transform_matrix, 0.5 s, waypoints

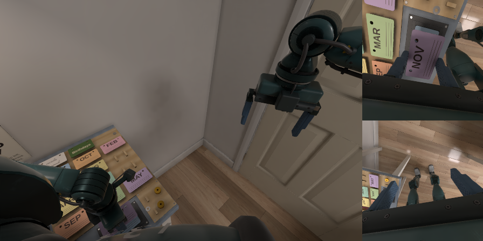R 463 -74 336, 0 0 -100, 0 -100 0, 110. L 198 265 75, 0 0 -100, -48 -88 0, 57. Base. Head 20 43. Camera 107 29 628, 69 25 -68, 34 -94 0
right matrix: 1.000 0.000 0.000 0.463 0.000 -1.000 0.000 -0.074 0.000 0.000 -1.000 0.336; gripper: 0.110
left matrix: 0.875 -0.483 0.000 0.198 -0.483 -0.875 0.001 0.265 -0.001 0.000 -1.000 0.075; gripper: 0.057
base: 0.000 0.000 0.000
head: 0.352 0.751

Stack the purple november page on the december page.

right matrix: 1.000 0.000 0.000 0.464 0.000 -1.000 0.000 -0.074 0.000 0.000 -1.000 0.336
left matrix: 0.875 -0.484 0.000 0.198 -0.484 -0.875 0.001 0.264 0.000 0.000 -1.000 0.057; gripper: 0.049
head: 0.349 0.750
